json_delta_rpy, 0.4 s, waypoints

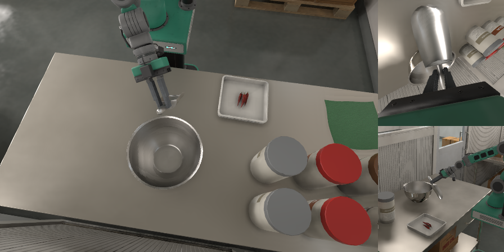R 557 168 199, 68 42 -60, -21 90 39, 18. Camera 884 292 836, -38 -5 -92, -15 99 1

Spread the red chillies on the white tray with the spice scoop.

{"arm": {"position": {"x": -59.4, "y": 102.1, "z": 8.5}, "rotation": {"roll": 0.5, "pitch": -9.0, "yaw": 8.4}, "grip": 0.01}}
